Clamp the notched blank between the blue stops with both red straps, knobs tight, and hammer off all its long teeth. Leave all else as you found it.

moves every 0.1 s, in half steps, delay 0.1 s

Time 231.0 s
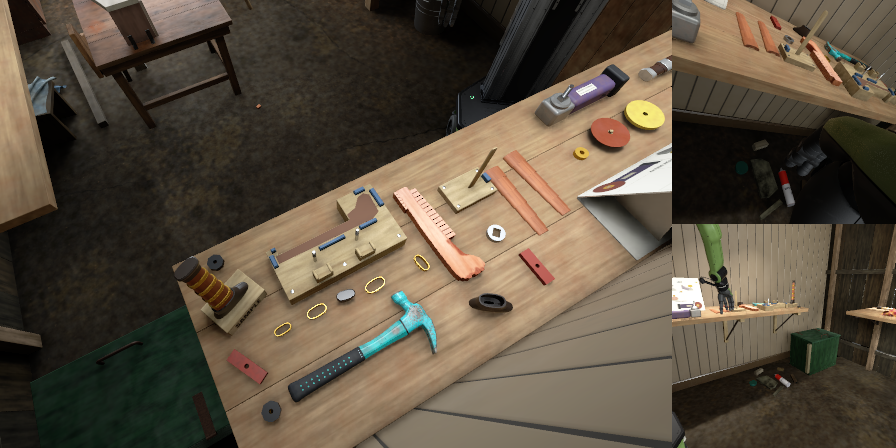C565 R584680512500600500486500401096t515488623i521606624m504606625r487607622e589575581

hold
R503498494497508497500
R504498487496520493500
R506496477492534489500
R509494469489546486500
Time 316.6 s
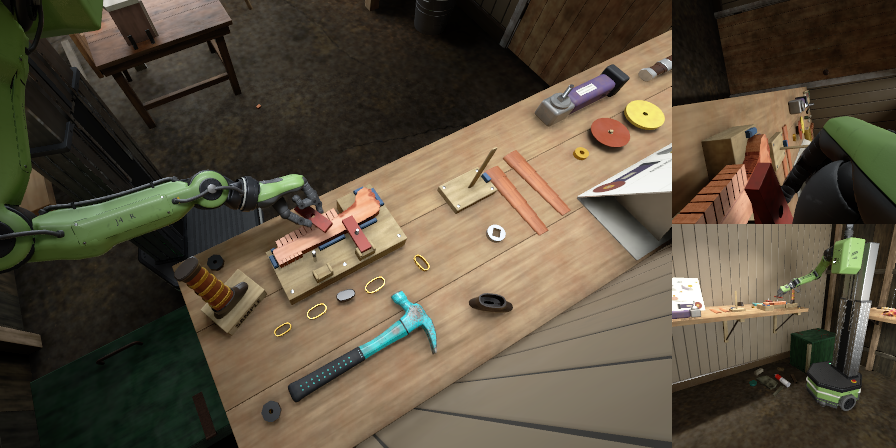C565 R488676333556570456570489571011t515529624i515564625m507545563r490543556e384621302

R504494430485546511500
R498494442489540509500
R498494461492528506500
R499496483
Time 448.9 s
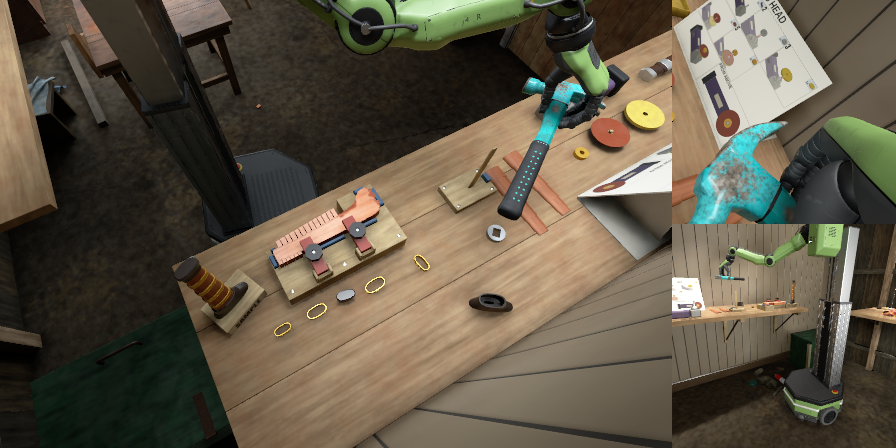C565 R603637372490599493589505455024t514527624i519567625m504566625r487564622e512600388

R459504494506524504500
R440510489508534505500
R433510487508540503500
R427514487506544504500
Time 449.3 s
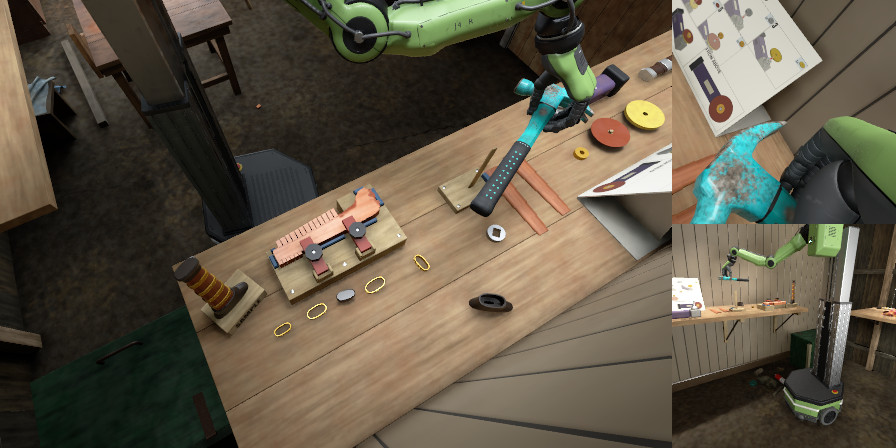C565 R594639371487599499579510440024t514527624i519566625m504566625r487564622e507606384

R426514486503544503500
R426516481502544499500
R428518479499544498500
R431518475499544498500
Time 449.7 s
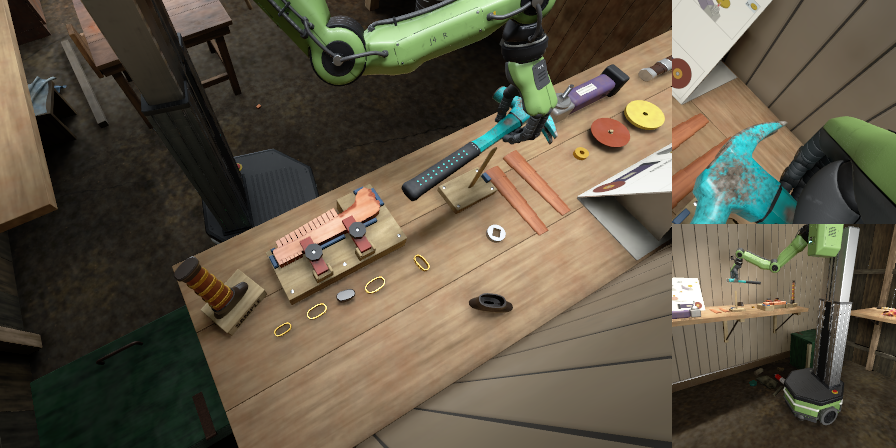C565 R579644368488599505556511418024t514527624i519566625m504566625r487564622e498612378

R436518478499542498500
R440518478497542499500
R443520479498544501500
R447524484498544501500
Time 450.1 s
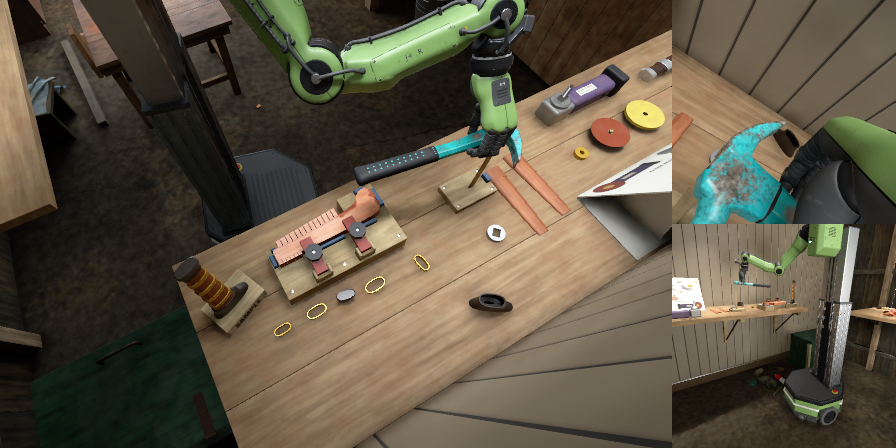C565 R566648363491599507529509405024t514527624i519566625m504566625r487564622e490616373

R451532489500544500500
R454546498501544502500
R457558510503542503500
R463566521503542503500
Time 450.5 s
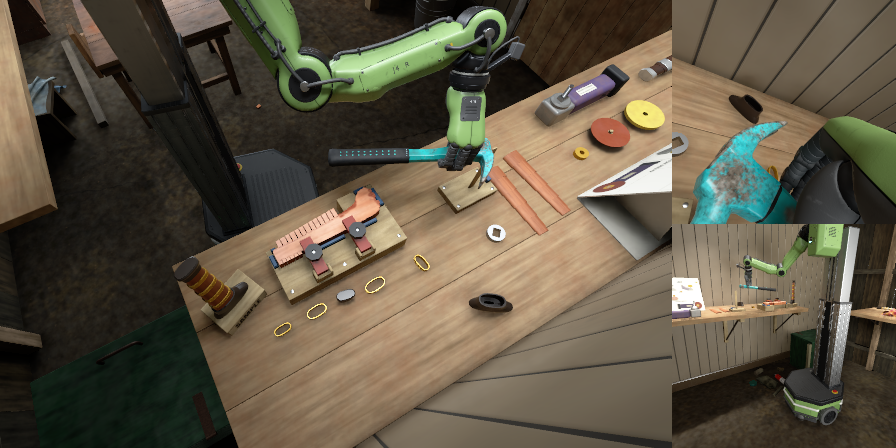C565 R556658361494599510497509401024t514527624i519566625m504566625r487564622e486619374

R468572527506542504500
R472572534506542504500
R475568540504542505500
R473564540501542504500
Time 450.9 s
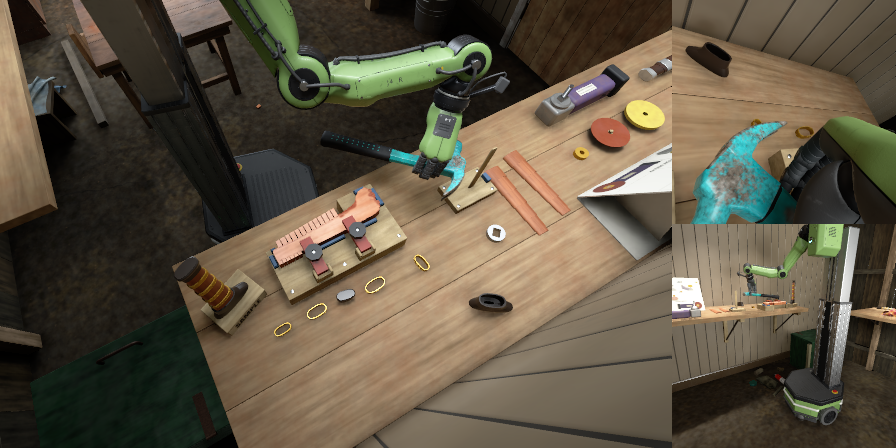C565 R550673367495599514467512406024t514527624i519566625m504566625r487564622e487623382

R472558543498542505500
R472552543496542506500
R470548546494542507500
R471540541494536507500
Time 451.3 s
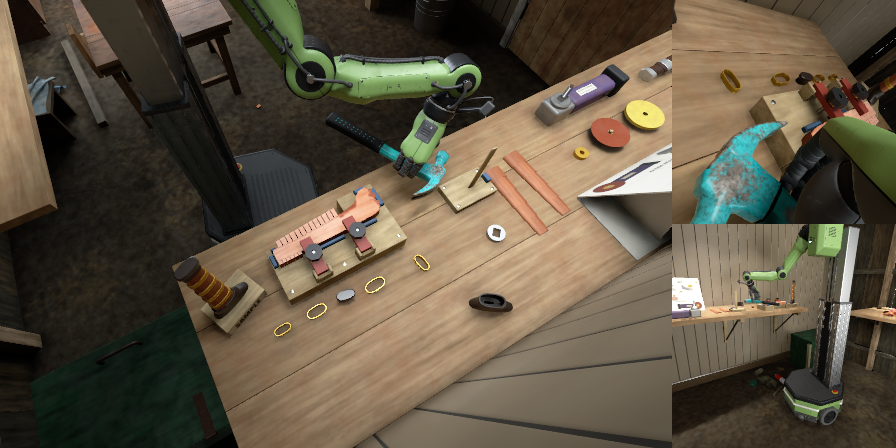C565 R544686376495599514439509421024t514527624i519566625m504566625r487564622e489624390

R477528535494528507500
R486512520495516504500
hold
hold
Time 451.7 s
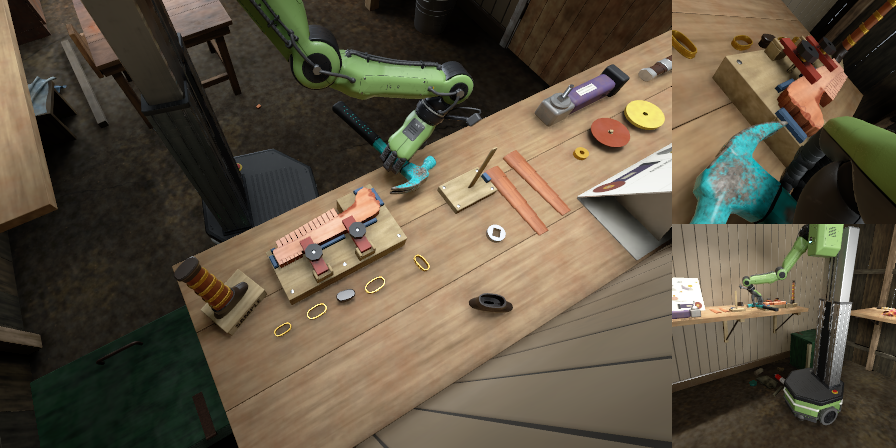C565 R539692381494599511426503432024t514527624i519566625m504566625r487564622e490625394

hold
R503496501500500500500
R501500502
R500514500501502497500
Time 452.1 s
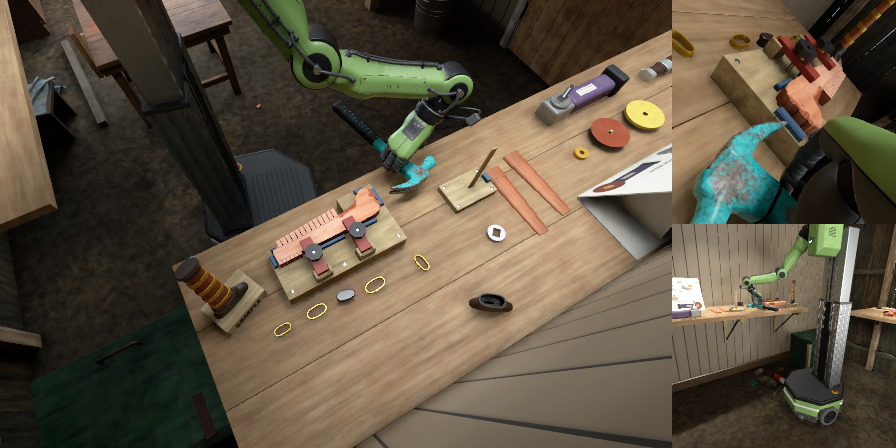C565 R540692381494599511426503433024t514527624i519566625m504566625r487564622e490624394

R500532500
R500538500501504497500
R500536500501504497500
R500526500
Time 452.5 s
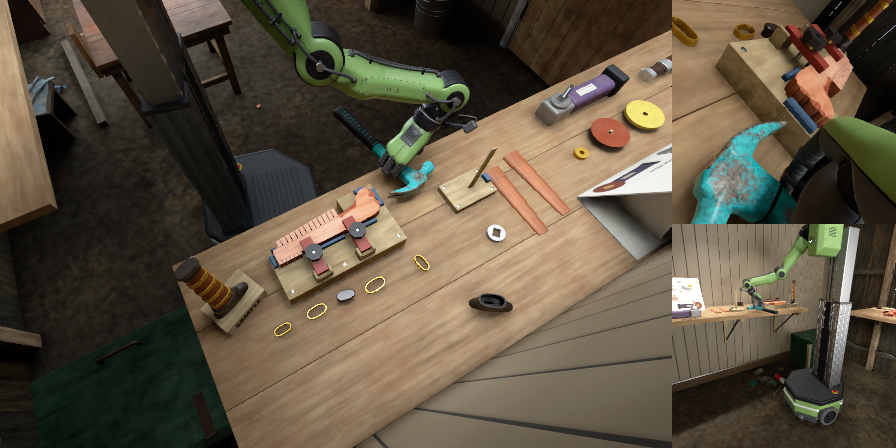C565 R539698381495599512425504434024t514527624i519566625m504566625r487564622e492624395

R500516500501502497500
R501506502
Rt502543479i501475490m501486494r500493498
hold
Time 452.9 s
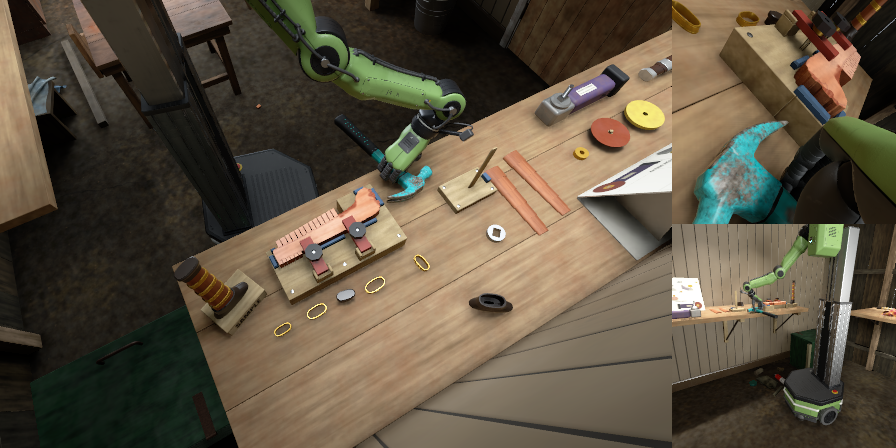C565 R539703381497599512424506435024t514527624i519566625m504566625r487565622e494622397

hold
R500502500t501534486i499482494m501489496r501494498
Rt500512497i499494499m500496499r500498499
Rt500499500i499501500m500501500r500501500
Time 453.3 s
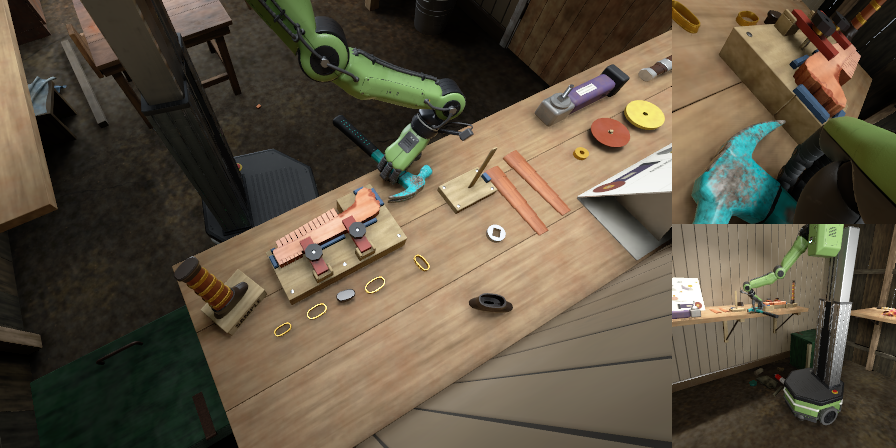C565 R539703381497599512424506435024t514527624i522566625m504566625r486565622e494622397

Rt500499500i500503500m500502500r500502500
Rt500499499i500504500m500504500r500504500
Rt500498499i500506500m500504500r500504500
Rt501489499i500515500m500512500r500512500
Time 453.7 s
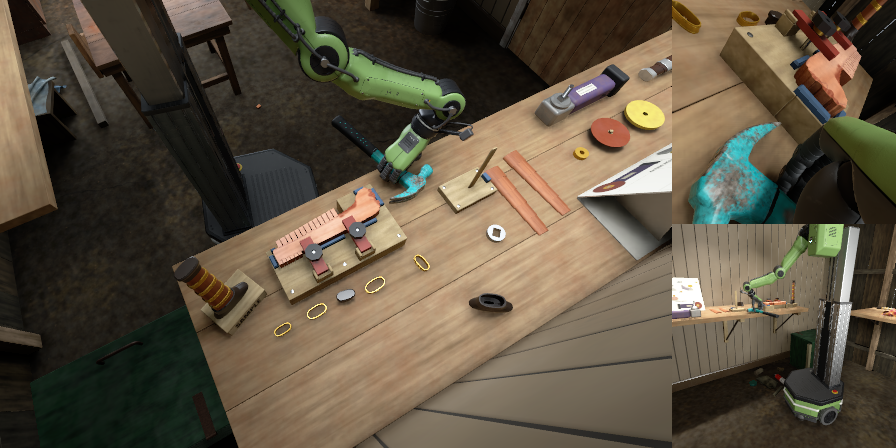C565 R539703381497599512424506435031t514523624i521568625m504569625r486568622e494622397

Rt501488499i500518500m500510500r501512500
Rt501493500i499517500m500506500r501508499
Rt501499500i499512500
Rt500502501
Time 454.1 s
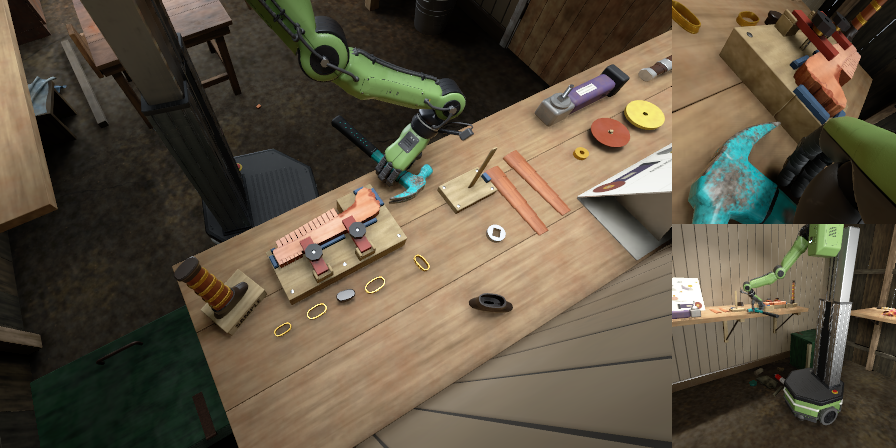C565 R539703381497599512424506435055t515512624i521584625m504579625r487580622e494622397

hold
Ri501502500
Ri501500501
Ri501499501
R501500502500500500500t500498500i501500501m500502500r500502500
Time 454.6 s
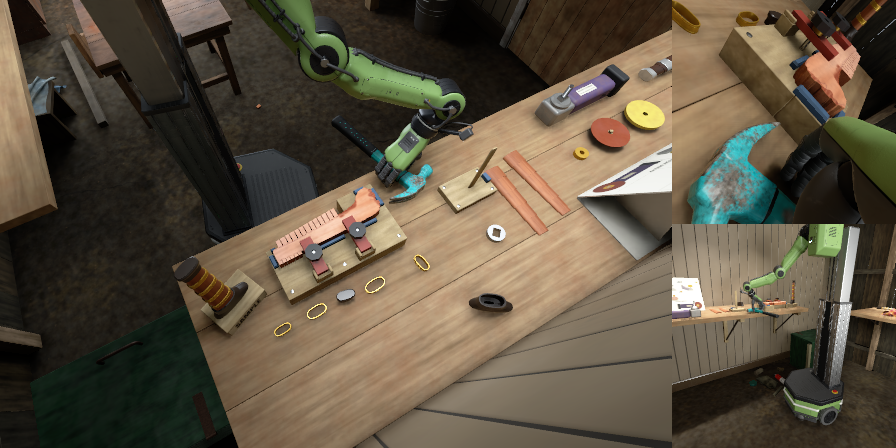C565 R539702381496599512424505435054t515514625i521587625m504579625r487580621e494623396

R503486501i501500501
R503466501498500501500t500494500i500504500m500506500r500506500
R501448502496498500500t500493500i500502500m500507501r500507500
R496446506496498495500i500500499
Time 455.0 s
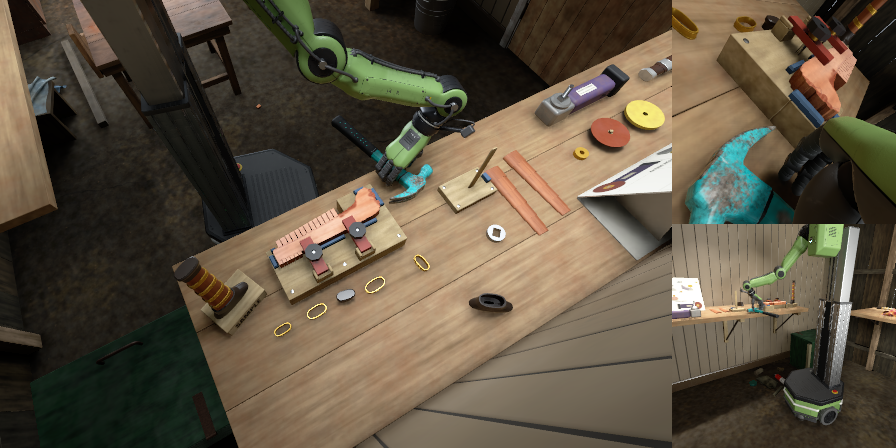C565 R539698381496599511424504435061t515510625i521589626m504584625r487584621e491624395

R484466515495496482500i500498500m500502500
R471488524495494470500
R453502535499492460500
R444504539504490454500
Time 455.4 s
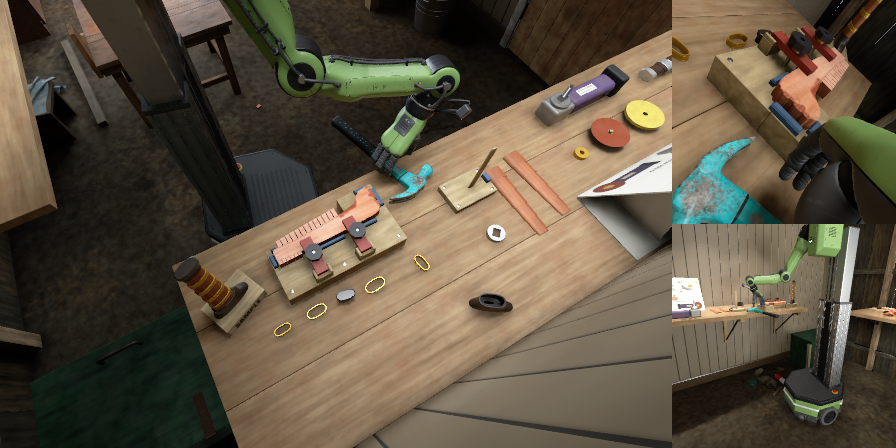C565 R536692384511599508428513432066t515506625i521588626m504587625r487588621e473632391

R440506540509490450500
R441508536514490447500t500495500i500505500m500505500r500505500
R443504524515490445500t500487500i500513500m500514500r500513500
R447498512516490447500t501483498i500517498m500518500r500517500
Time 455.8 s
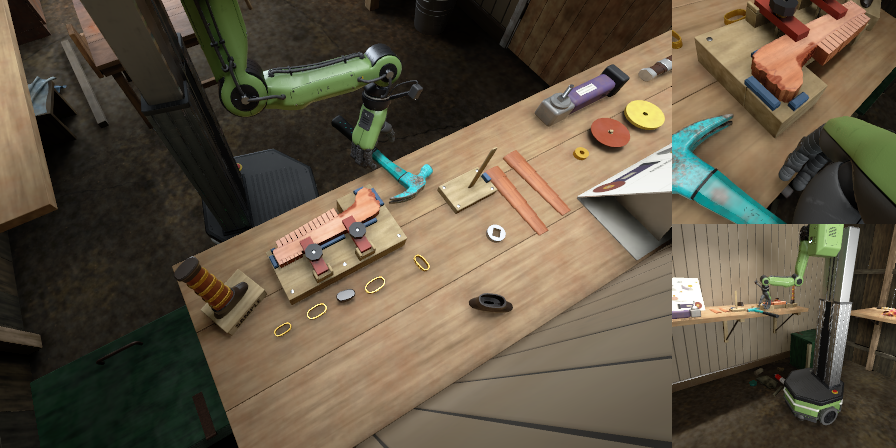C565 R526693391541590514441538429068t515505625i521589626m504588625r487589621e451636387

R451498506519490450500
R456504508521490455500r500506500
R464510512525488458500
R472512515525490460500t500499500
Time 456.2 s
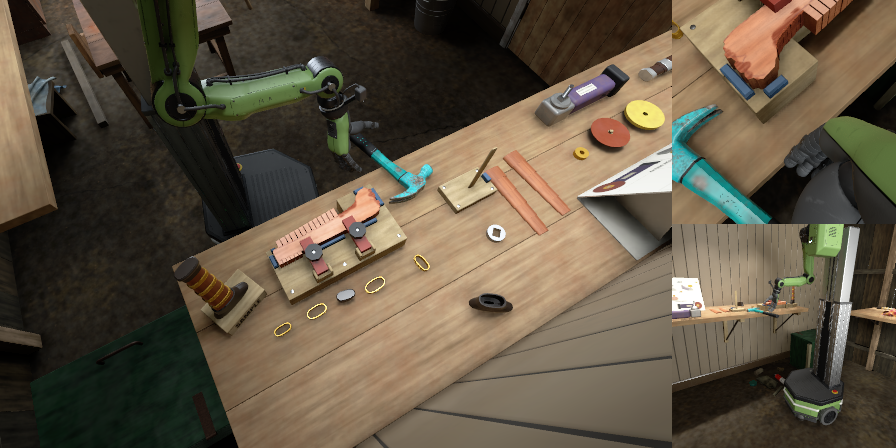C565 R516692394570564531468567433096t515489623i521605624m504606625r487607621e421628374

R480516514527490464500
R485520512525492465500
R491524505526492467500
R493526503524494467500
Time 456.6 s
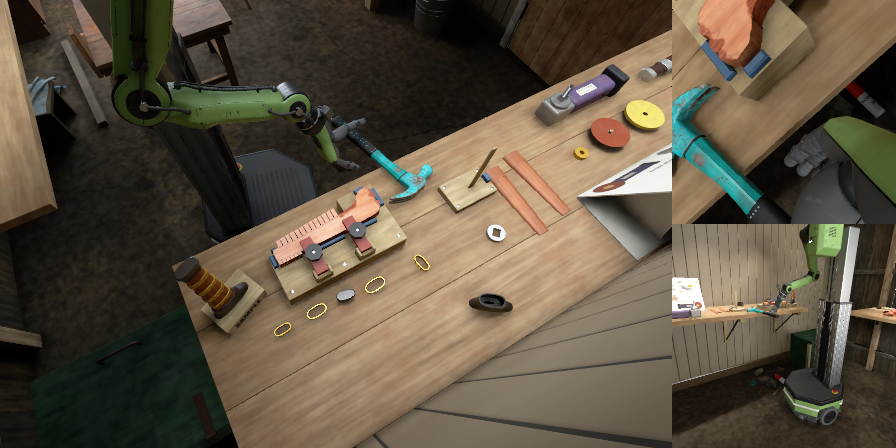C565 R513695397581537546492584446096t515488623i521605624m504606625r487607621e413624372

R495530498522494468500
R498530494520496469500
R500526494516498475500
R500518496512498480500
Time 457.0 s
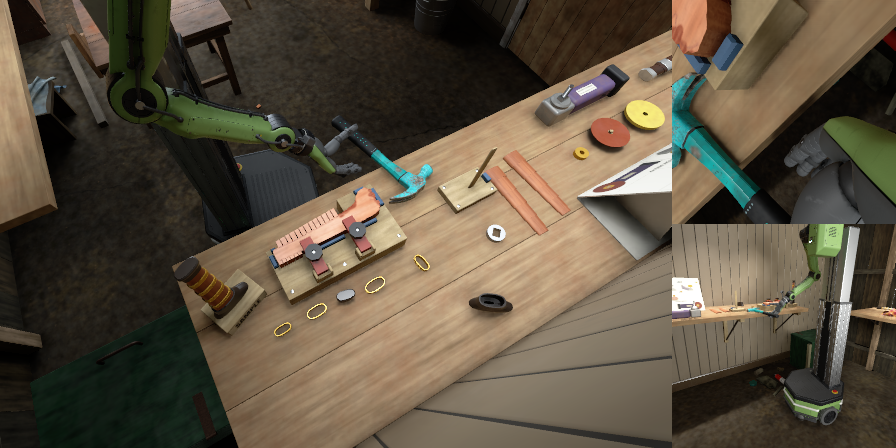C565 R512700397585510552514591460096t515488623i521605624m504606625r487607622e414626375

R499510498506498489500
hold
R500500500500500500500
hold
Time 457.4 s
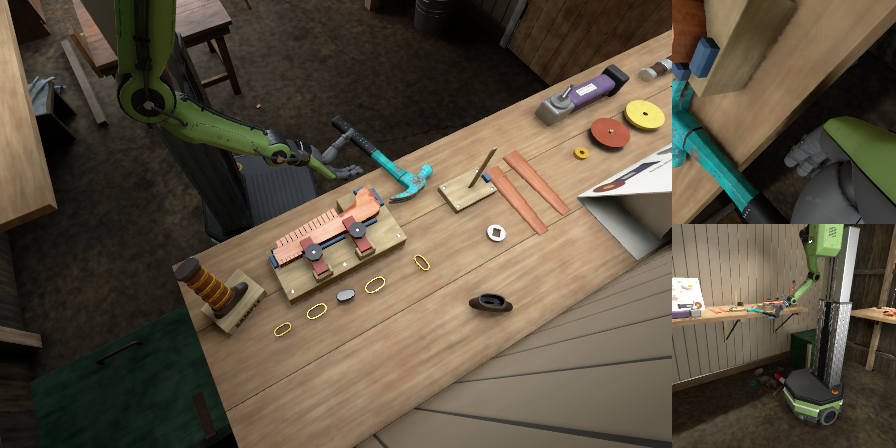C565 R512701396585502553520591464096t515488623i521605624m504606625r487607622e415627376

hold
hold
R503500501
R505500502
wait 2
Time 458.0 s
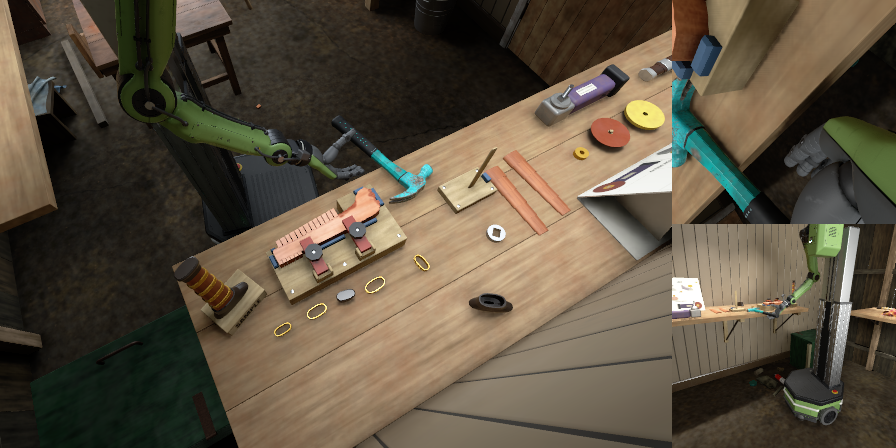C565 R512701396585502553520591464096t515488623i521605624m504606625r487607622e415627376

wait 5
R520502512500502500500
R542502520499504498500
R558500529
R561500530497504499500
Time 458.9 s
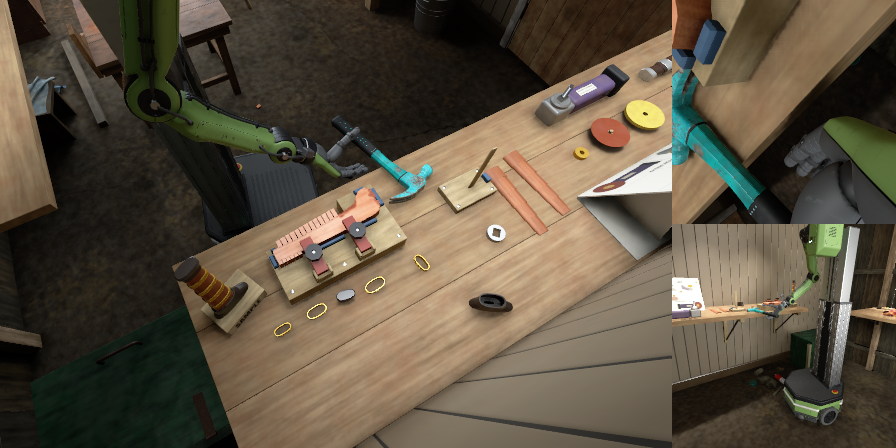C565 R518702399586502552520591463096t515488623i521605624m504606625r487607622e419630379

R556502530498504501500
R551502526
R539502519500502500500
R529500515
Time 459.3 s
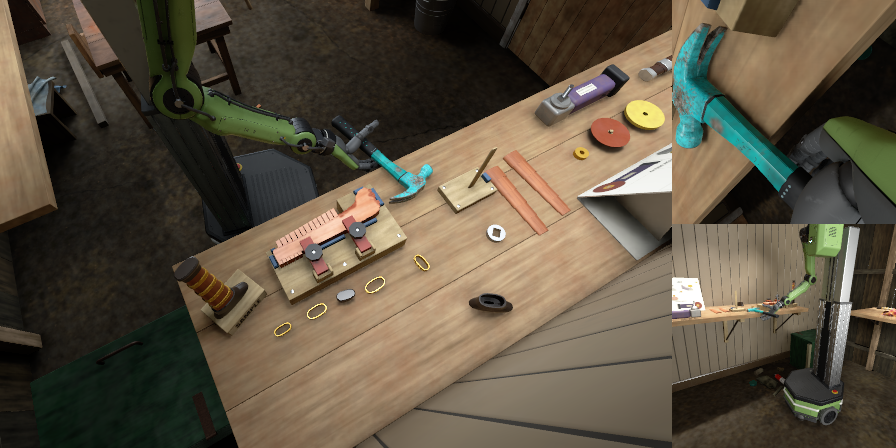C565 R529702405587502550520590462096t515488623i521605624m504606625r487607622e427634385

R524500512
R521500511498500501500
R514500508
R505500502500500500500
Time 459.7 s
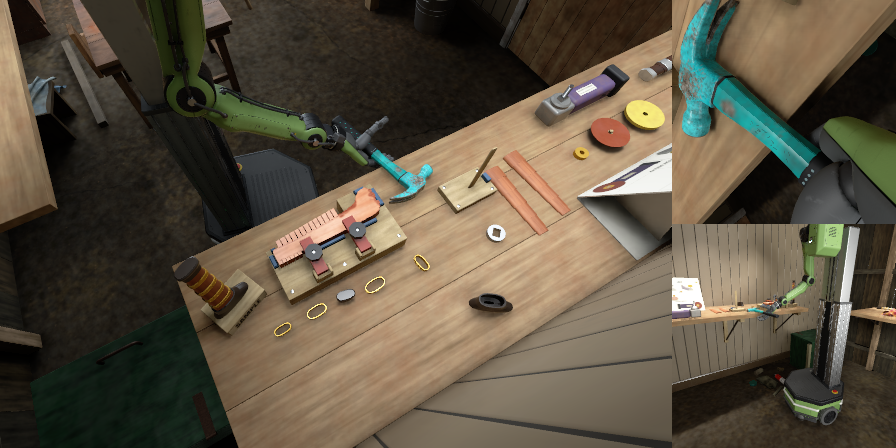C565 R534702407587502549519590461096t515488623i521605624m504606625r487607622e430635387

R500500500
hold
hold
hold
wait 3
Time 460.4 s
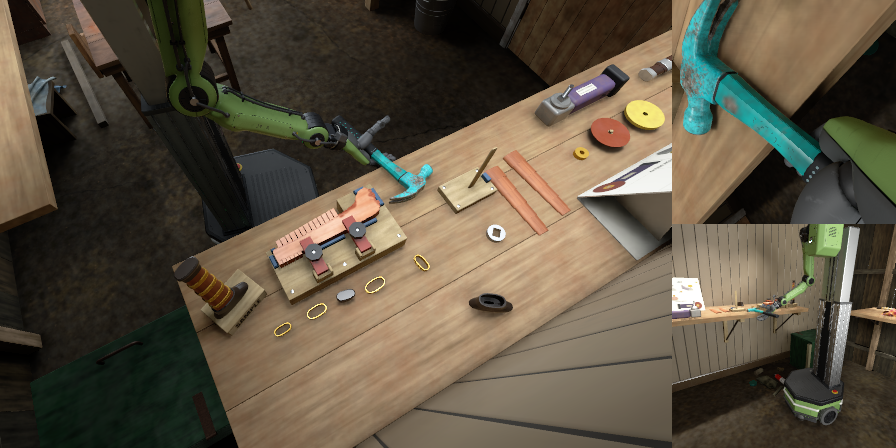C565 R534702407587502549520590461096t515488623i521605624m504606625r487607622e430635387

Rt503502501
Rt529519502i501511496m500507499r500502499
Rt554549492i503521489m500518496r499512496
Rt554577472i505532477m500532488r498520491
Rt520587455i504525480m501537480r496532480
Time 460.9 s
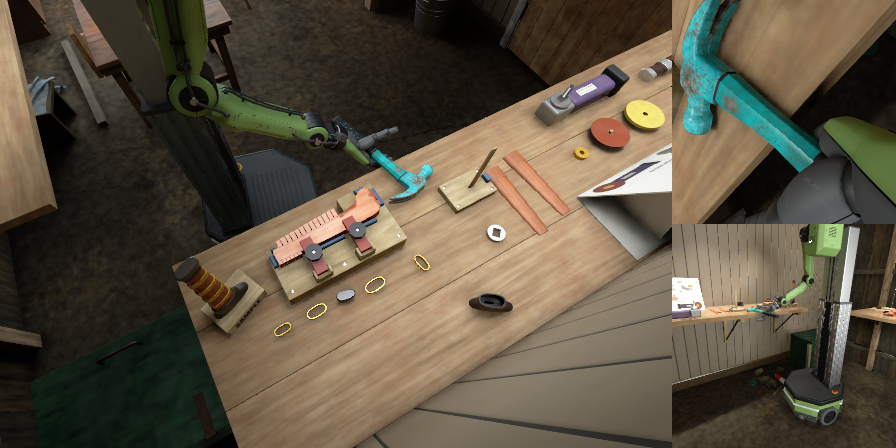C565 R534702407587502549520590461076t571534615i524625614m504626621r486619617e430635387

Rt488568461m501521487
Rt479537477m500510491
Rt480524487i500496503m500504496r499501498
Rt481514498i499463517m500483512r500493506
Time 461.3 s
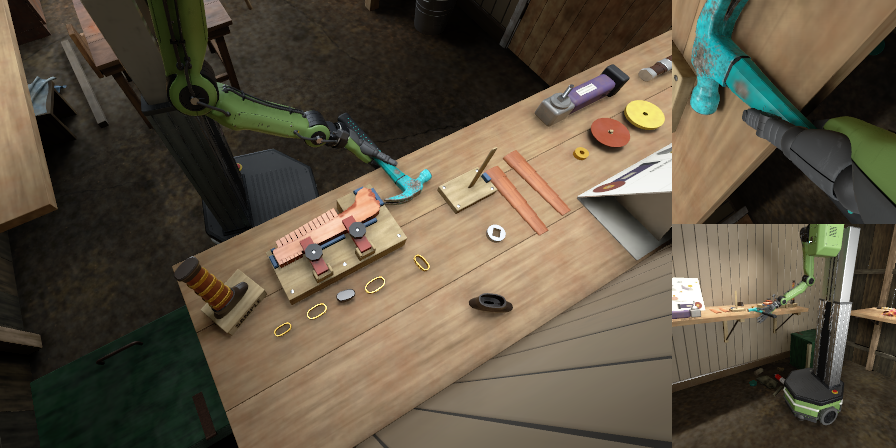C565 R536701408587502550521589460046t580583583i526639603m504649606r483642601e430635387

Rt478505507i496419503m500431520r503450521
Rt469494515i496412462m501397486r506407499
Rt461484515i498446446m501417443r507410453
Rt471487508i499485460m501463443r504451439
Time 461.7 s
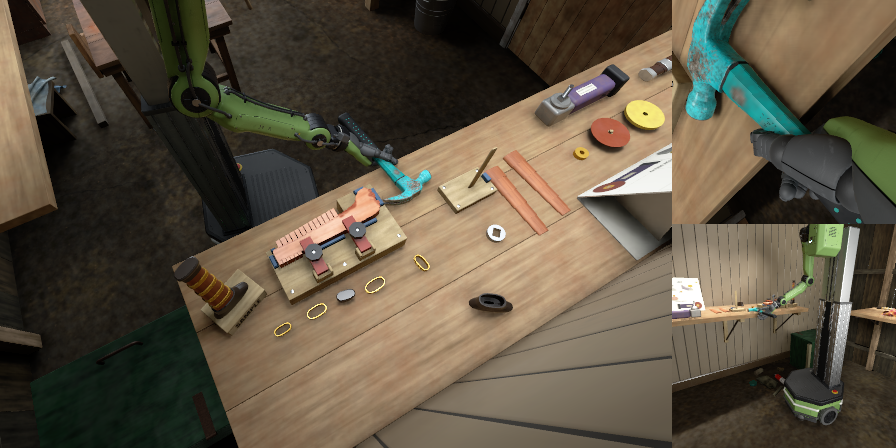C565 R535703406587503549520590460000t551574600i521542580m505545594r489546599e431636387

Rt485492502i500500483
Ri500502490m500501489r500501485
Rt498498500i500504491m501502491r500503488
Ri499505491m501504491r500504488
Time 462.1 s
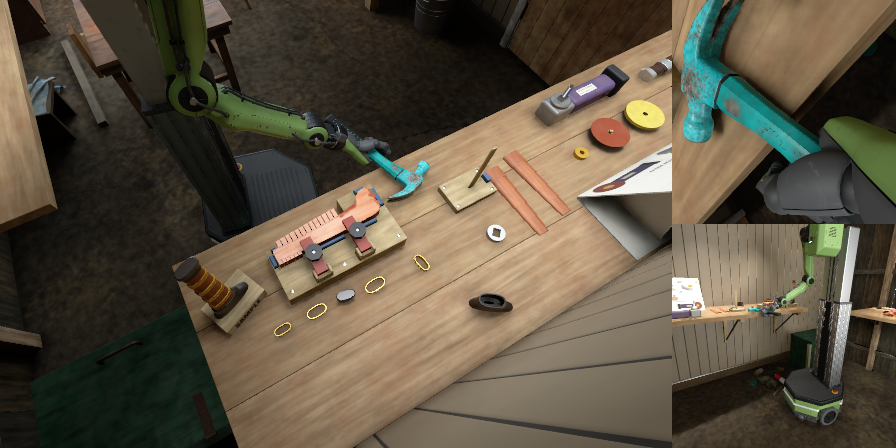C565 R534702407587503549519590461000t536566602i521539570m505537571r490534568e430635387

Rt499499500i499505490m501504490r500505487
Ri500506490m501505490r500506488
Ri500506489m501505490r500506488
R501496497m500506489r500507487
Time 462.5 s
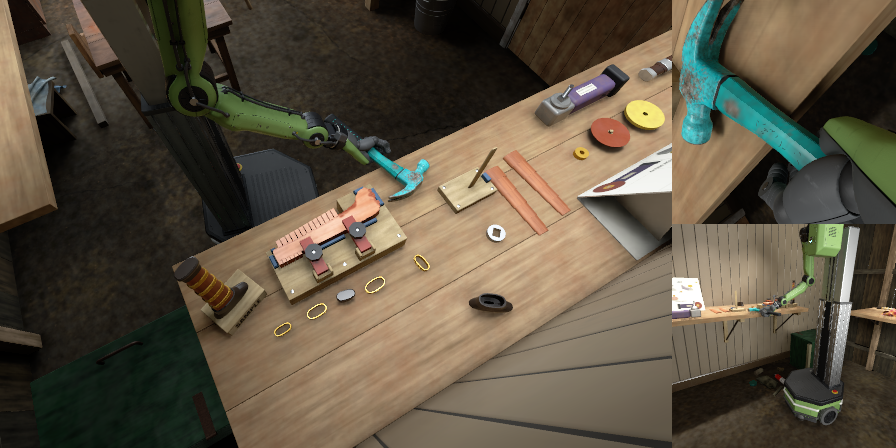C565 R534702407587502549519590461000t536565602i520539570m505538571r490535568e430635388

R503484497i501507488m500506488r500507486
R503470497i501508488r500508485
R503460497m501507487r500509485
R506460498497498499500i500507488r500509485
